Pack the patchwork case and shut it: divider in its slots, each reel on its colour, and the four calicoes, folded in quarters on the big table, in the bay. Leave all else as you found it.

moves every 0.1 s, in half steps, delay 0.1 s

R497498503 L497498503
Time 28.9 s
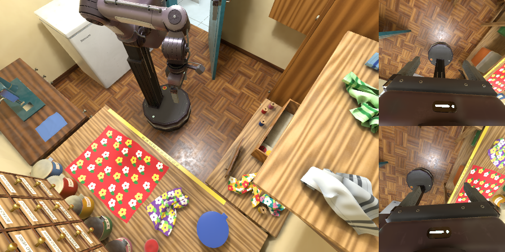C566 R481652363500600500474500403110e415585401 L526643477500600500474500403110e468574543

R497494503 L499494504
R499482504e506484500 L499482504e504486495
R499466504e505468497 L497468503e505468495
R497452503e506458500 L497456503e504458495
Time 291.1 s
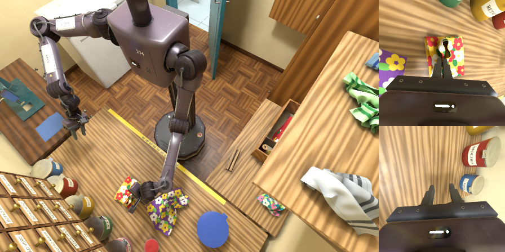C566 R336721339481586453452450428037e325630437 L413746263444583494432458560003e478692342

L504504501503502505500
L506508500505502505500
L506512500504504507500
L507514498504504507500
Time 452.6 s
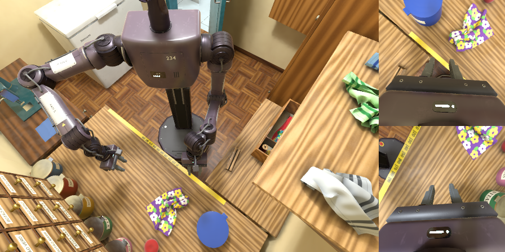C566 R403718299528594483496483402036e341629368 L491715286498590456400501505037e525700384

B498497470
B499498485
hold
hold
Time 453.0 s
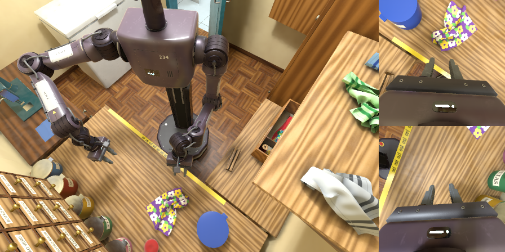C566 R390718307526594480487483402036e336629381 L477715285494590457401501515037e520700379

hold
hold
hold
hold
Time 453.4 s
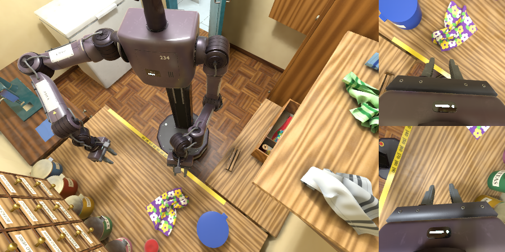C566 R390718306526595480487483402036e336629381 L477715285494590457401500515037e520700380

hold
hold
B500500502
B502503512
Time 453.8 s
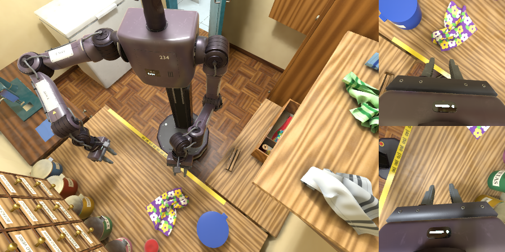C566 R390718306526595480487483402036e336629381 L477715285494590457401501515037e520700380

B505507529
B507511546
B508514556
B509515557
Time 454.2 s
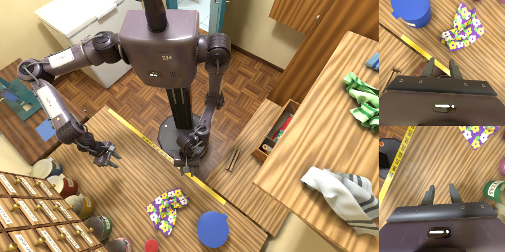C566 R401718299528594482495483402036e342629368 L489715285498590456400501506037e525700382

B508512550
B505509537
B502504519
hold
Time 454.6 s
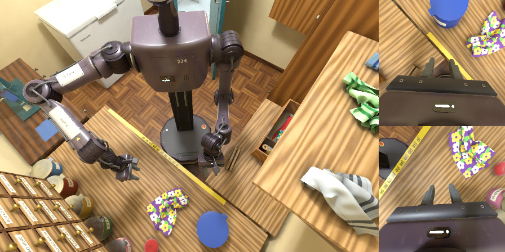C566 R426718286529595487510483402036e355629346 L516715285504590457400500491037e534700388

hold
hold
hold
hold
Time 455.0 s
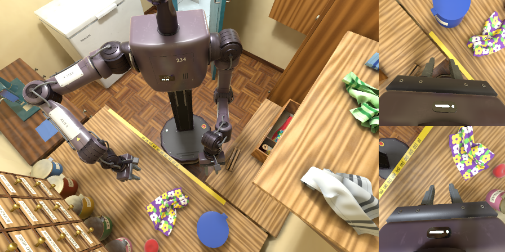C566 R426718286530594487511483402036e355629346 L515715287505590456400501491037e534700388

hold
hold
hold
hold
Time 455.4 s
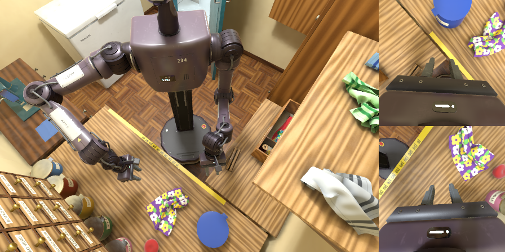C566 R427718286530595487511483402036e356629345 L516715286505590457400500490037e535700388

R504506493499496502500
R507514481501492504500
R511524470502490507500
R513534460502486507500
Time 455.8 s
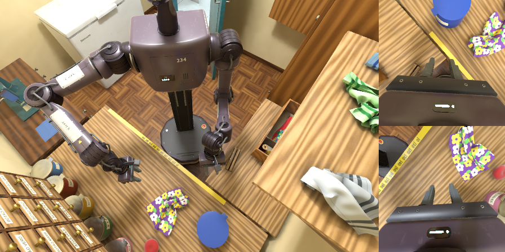C566 R427719284529595488514483402036e358630343 L516715286505590457400501490037e535700388

R514540452504482509500
R513542447503480511500
R513544446503480511500
R515544448501480511500
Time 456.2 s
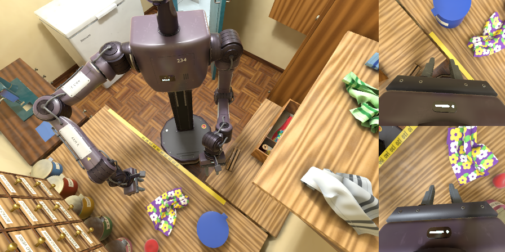C566 R429728273524597494528488405036e369633330 L516715286505590457400501490037e535700388

R514540450501480511500
R511538453503482511500
R509536461502484509500
R508534471500488506500
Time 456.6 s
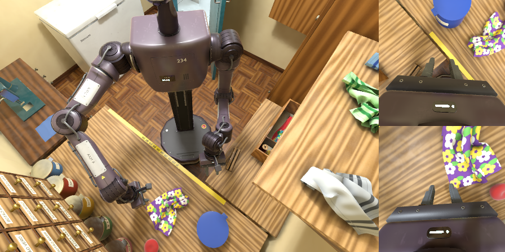C566 R432738261516599500543493410036e386636319 L516715286505590457400501490037e535700388

R507534477500492506500
R507534481501494504500
R506534487501496502500
R505534491501498502500
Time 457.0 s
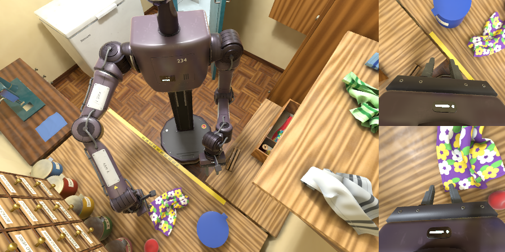C566 R433745255512599502549496413036e401641315 L516715286505590457400501490037e535700388

R504528493499498502500
R504520495499498502500
R501514498499498502500
R502508501499498502500
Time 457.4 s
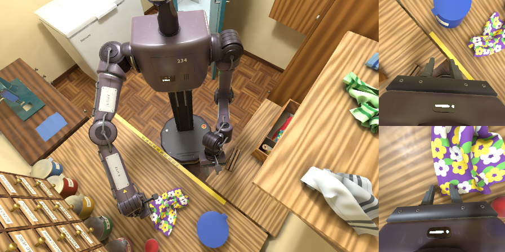C566 R434753252511599504551498414036e411647314 L516715286505590457400500490037e535700388

hold
hold
hold
hold
hold
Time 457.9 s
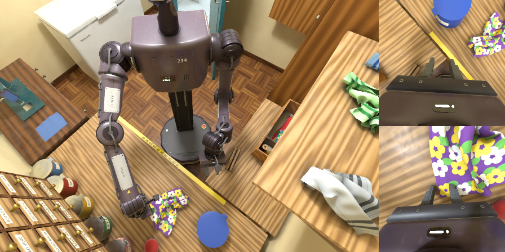C566 R435755252510599504552498415036e415649315 L516715286505590457400500490037e535700388

R498496508
R497496510
hold
hold
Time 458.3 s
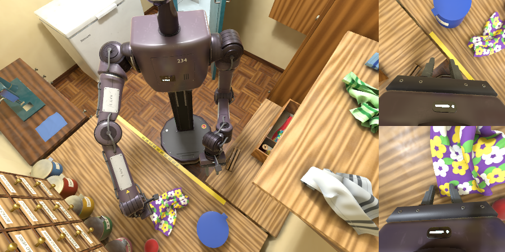C566 R434754252510599504552498415036e414648315 L516715286505590457400500490037e535700388

hold
R496498501
R490500497
hold
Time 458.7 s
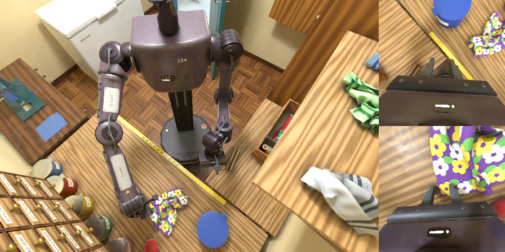C566 R434755251510599504552498415036e414649315 L516715286505590457400500490037e535700388

hold
hold
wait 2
R500500506
R500502506
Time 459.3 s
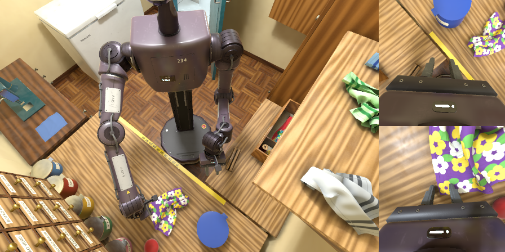C566 R433755251510599504552498415036e416649315 L516715286505590457400500490037e535700388

R500502506
R500504506
hold
R500502506500500500491
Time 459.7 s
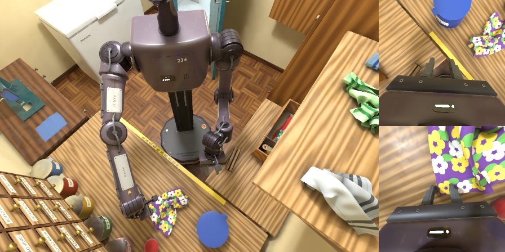C566 R433755251510599503552498415036e417650315 L516715286505590456400500490037e535700388

R501502502
R504502501502500501482
R506502502
R506502500500500500474
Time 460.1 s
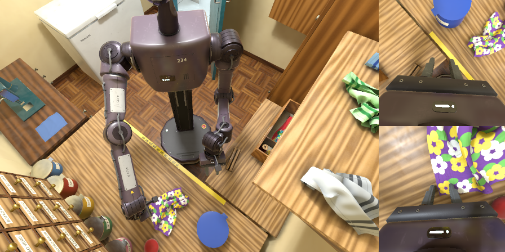C566 R434755249510599504552498415028e421651316 L516715286505590457400500490037e535700388

R503502503
R503502505500500500495
R504502501
R503502503
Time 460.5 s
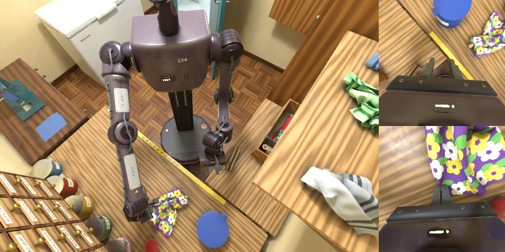C566 R435755248510599503552498415003e425653316 L516715286505590457400500490037e535700388

hold
hold
R502502509500500500490
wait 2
R497496510501500498500e488494497 L494502500501506498500
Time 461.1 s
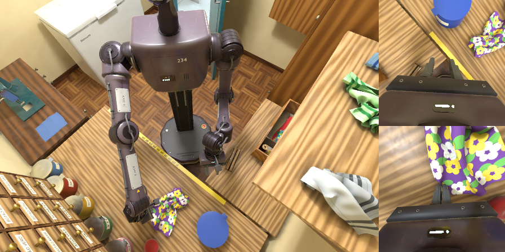C566 R435755247510599503552498415002e426654317 L516715286505590457400500490037e535700388

R495488511501502498500e474480490 L486506498501512498500
R490476512499504498500 L479508494501518496500
R487464515499506498500 L473510494502522494500
R485458517499508496500 L468512495500528494500
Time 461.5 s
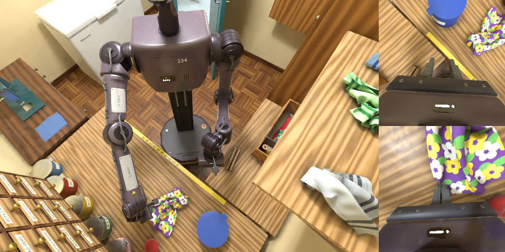C566 R434753248511599503551497414002e420649315 L513716285503590457400502499037e534700387

R482460520499508496500 L469514493500532492500
R481460524499508496500 L471514494502532492500
R481462524499512496500 L473512494502532492500
R476464525497514497500 L474512495501530490500
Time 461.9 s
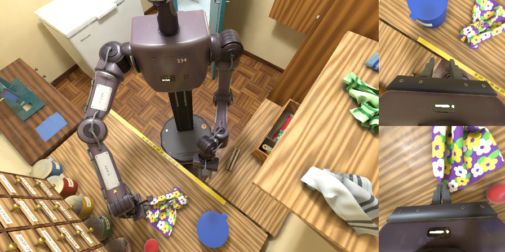C566 R430745251514599501545495411002e401641315 L506720283498591458403508522037e533700384

R473468528497512497500 L474514495502528486500
R473468528497512497500 L476514497502528484500
R475468528499514498500 L476512497502528484500
R475468528499514498500 L476514497502530484500
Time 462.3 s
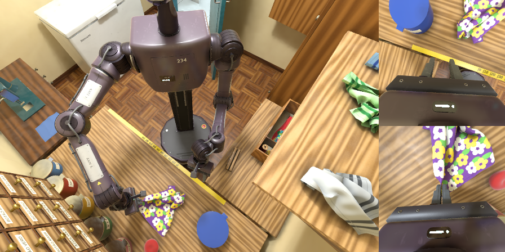C566 R424737256516599497536491407002e385637320 L500723282498592460411517543037e533699379

R474470526499514498500 L478512496502528484500
R475470524497512497500 L478510496502528484500
R474470526497512497500 L480510498502528484500
R473468528499514498500 L479512500502530484500
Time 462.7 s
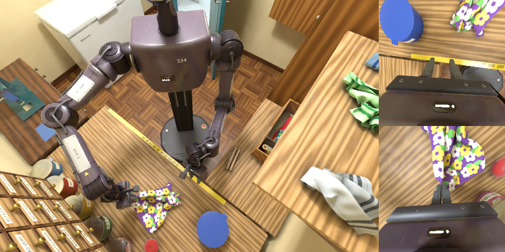C566 R418731261517598494526489404002e373634327 L495726280501592462426526562037e535697373

R476470526499514498500 L482510499502528486500
R479474523499512498500 L484508498503524488500
R482476518499510498500 L486508498503520490500
R487482515499506498500 L490506499500516492500
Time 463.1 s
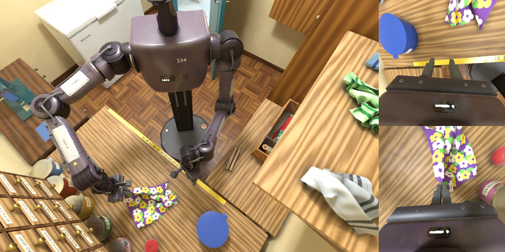C566 R412725266519598490516487402002e365631334 L490728280504593464444532576037e534695368

R493488510499504498500 L496502501500510494500
R498494506 L499500502501506498500
L499498502500502500500
R501498502
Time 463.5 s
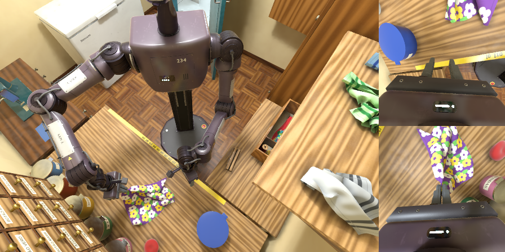C566 R410722268520597489512486402002e362631338 L488729279505593464453534581037e535694366

L501498502
hold
hold
R504498501
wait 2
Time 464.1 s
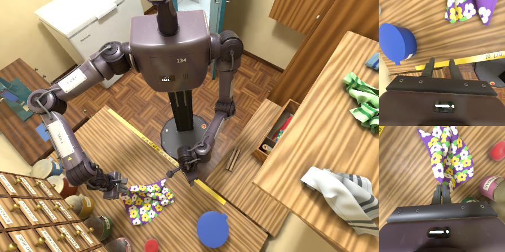C566 R410722268520597489512486402002e362631337 L488729279505593464452534581037e535694366

hold
hold
R504498501 L503498503
R506498500 L508498502 B500500498
R513498497 L512498503500498500500 B500499496
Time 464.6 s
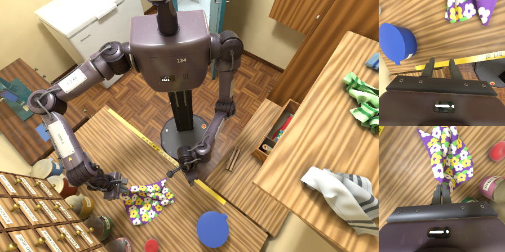C566 R411722268520597489512486402002e362631337 L488729279505593464452534581037e535694366

R518498497499498502500 L516498502500496500500 B499499494
R523498494500496500500 L520498504500496500500 B499498492
R527498493500496500500 L526498503500496500500 B499498489
R530498490500496500500 L528500504500496500500 B499497487
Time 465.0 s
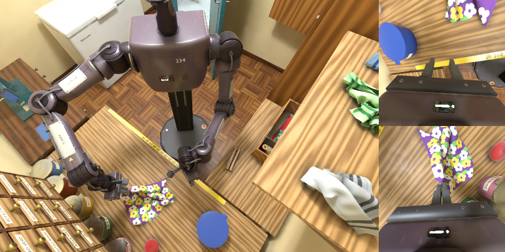C566 R411722268520597489512487402002e362631337 L489729279505593464452534581037e534694366

R535498487500494500500 L532500503500494500500 B498497486
R541498487498494499500 L537498502500494500500 B498497484
R544498485498494499500 L540498505500494500500 B498497482
R546496484500492500500 L544498506500492500500 B498496481
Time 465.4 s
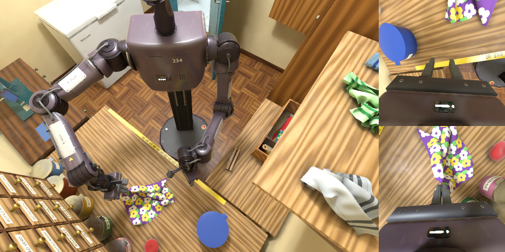C566 R411723268520597489511486402002e362632337 L488729279505593464452534581037e533695367

R551496483500492500500 L547498503500492500500 B498496480
R551498481499492502500 L547500503500492500500 B498496479
R553500482499492502500 L549498503500492500500 B497495478
R555498480500492500500e545500465 L553498503500490500500 B497495478
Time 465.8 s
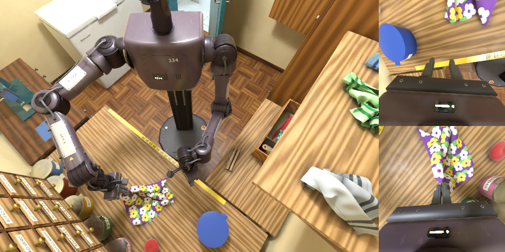C566 R410722268519598489512487402002e364632338 L488729279505593464453534581037e530697368

R555496480498492499500e545496465 L553498505500490500500 B497495477
R557496481498492499500 L553498505498492499500 B498495476
R557498481500492500500 L553500505498492499500 B498495477
R555500480500490500500 L551500502500490500500 B497496477
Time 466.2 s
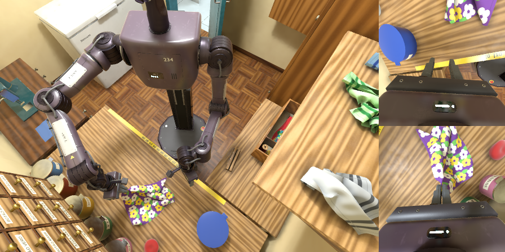C566 R410722268519597488511486402002e365632340 L488729279505593463453535581037e527698369

R555500480500490500500 L549500502502490501500 B497496477
R553498482500492500500 L548496505500492500500 B498496478
R551498483500492500500 L546498505500492500500 B498496480
R547498482498492499500 L545498502500492500500 B497496480
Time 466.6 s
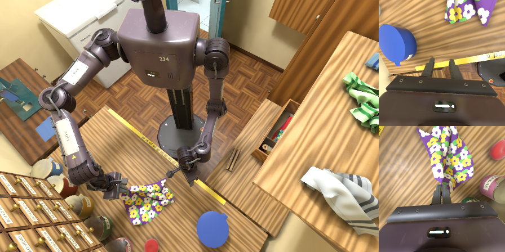C566 R410722268519597489511487402002e368633341 L488729279505593464453534581037e524699370

R544498483498494499500 L541498503500492500500 B498496481
R541498487500494500500 L538498505498494499500e504500499 B498496483
R539498488500494500500 L535498502500494500500e505500497 B498497484
R532498488500496500500 L531498500500494500500e504498501 B498497486
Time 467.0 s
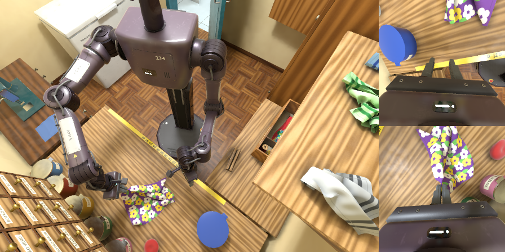C566 R410723268519597489511486402002e372633343 L488729279504593463453534581037e521699371

R529498492500496500500 L528498504500494500500 B499497488
R525498493500496500500 L524500503 B499498490
R518498495 L516498502500498500500 B499499491
R513498497498498499500 L514498502500498500500 B499499493
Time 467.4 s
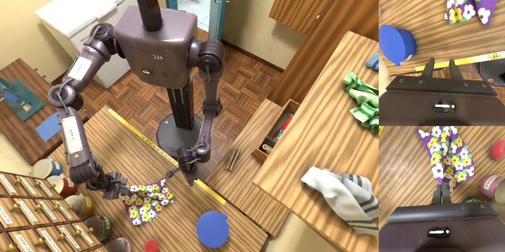C566 R410722268519597489511487401002e375633344 L488730279504593464453534582037e519699371

R510498501 L510498503 B500499496
R504498501
hold
hold
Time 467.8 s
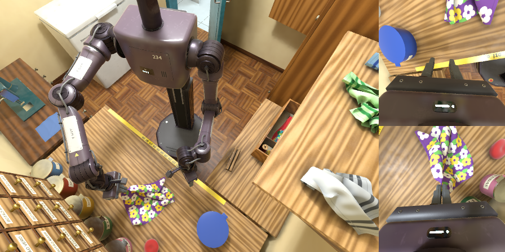C566 R410722268520597488510486402002e375633345 L487729279504593464453534582037e518699371

hold
hold
hold
hold
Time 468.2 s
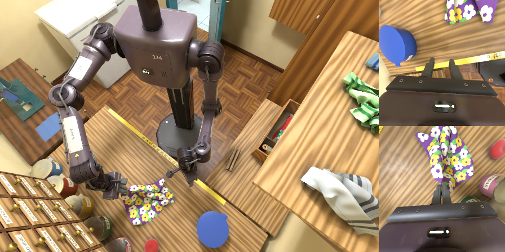C566 R410722268520597488510486402002e375633345 L488729279504593464453534582037e518699371

hold
hold
L491502504
L477506506502500501500
L464510509504500499500
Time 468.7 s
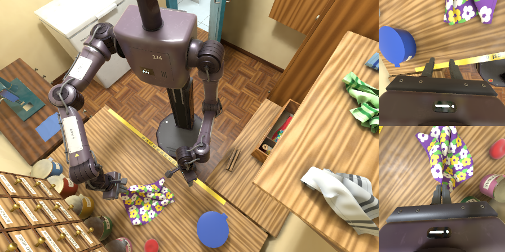C566 R410722268520597488510486402002e375633345 L486730279504593464453534582037e518699371

L451514511506500500497
L442516513506500500500
L438518514508500500500
L436518513508500502500
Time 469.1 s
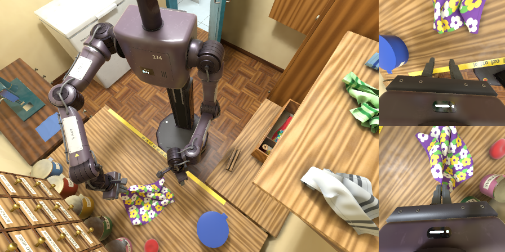C566 R410722268520597488510486402002e375633345 L475734281505595469453530583037e516699368

L435520515508500502500
L435520515506500500500
L438520514506500500500
L443520511508500500500
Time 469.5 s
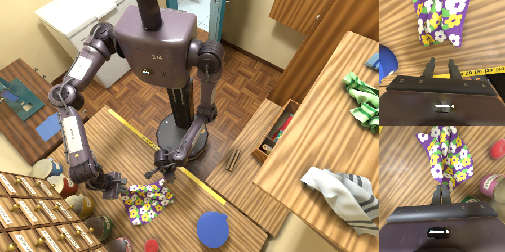C566 R409722268520597488510486402002e375633345 L460739284504597474453525585034e511698363

L450522509510500503497
L459524507511500505500
L469526506514500508500
L479522502514500510500
